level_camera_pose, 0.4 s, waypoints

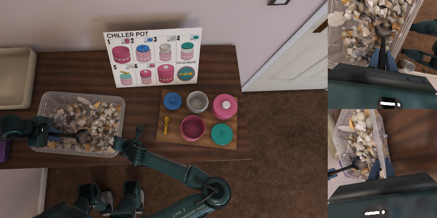R -205 957 121, -52 77 38, 81 58 -6, 16. L -448 881 125, 24 97 0, 6 -2 -100, 19. Base. Camera 1904, 0 97 26, 100 0 0
R449739280448577538581558494016 L388720281524597500506498400019 B500500500

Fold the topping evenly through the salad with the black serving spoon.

R449739280448577538582558495000 L389730281562578500504496400009
